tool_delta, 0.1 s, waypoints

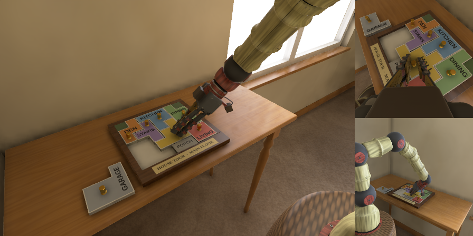R -6 475 563, -65 76 -7, -9 1 100, 19. Camera 526, -1 61 79, 100 2 0

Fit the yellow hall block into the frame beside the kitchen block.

R500500500500499500511
